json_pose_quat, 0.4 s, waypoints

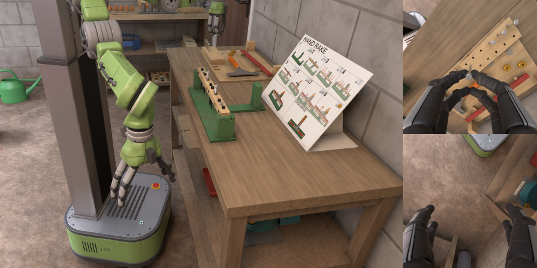R 308 -520 848, 0 0 -100, 67 74 0, 126, tips 18 -74 147, 18 74 147, -18 74 147, -18 -74 147. L 379 514 968, 0 1 -100, 42 91 1, 2, tips 18 8 147, 18 -10 148, -18 -6 146, -18 6 146. Base. Camera 516 -1111 1399, -10 84 -54, 99 14 4
{"right": {"position": [0.308, -0.520, 0.848], "rotation": [0.001, -0.358, -0.934, 0.000], "gripper": 0.126, "thumb": [0.018, -0.074, 0.147], "index": [0.018, 0.074, 0.147], "middle": [-0.018, 0.074, 0.147], "ring": [-0.018, -0.074, 0.147]}, "left": {"position": [0.379, 0.514, 0.968], "rotation": [0.001, 0.216, 0.976, 0.004], "gripper": 0.002, "thumb": [0.018, 0.008, 0.147], "index": [0.018, -0.010, 0.148], "middle": [-0.018, -0.006, 0.146], "ring": [-0.018, 0.006, 0.146]}, "base": [0.000, 0.000, 0.000]}

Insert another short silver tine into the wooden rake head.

{"right": {"position": [0.308, -0.521, 0.848]}, "left": {"position": [0.424, 0.371, 0.986], "rotation": [0.001, 0.216, 0.976, 0.000], "gripper": 0.000, "thumb": [0.018, 0.001, 0.145], "index": [0.018, 0.000, 0.144], "middle": [-0.018, 0.000, 0.144], "ring": [-0.018, 0.000, 0.144]}}
